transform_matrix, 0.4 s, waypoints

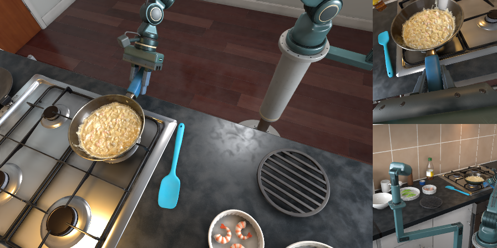R 492 -404 64, 68 4 -73, 6 -100 0, 29. Camera 795 -27 601, -42 -29 -86, -48 87 -6
matrix: 0.731 0.063 0.680 0.492 0.048 -0.998 0.041 -0.404 0.681 0.003 -0.732 0.064; gripper: 0.029

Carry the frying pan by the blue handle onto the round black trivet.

matrix: 0.731 0.063 0.680 0.492 0.048 -0.998 0.041 -0.405 0.681 0.003 -0.732 0.076; gripper: 0.000
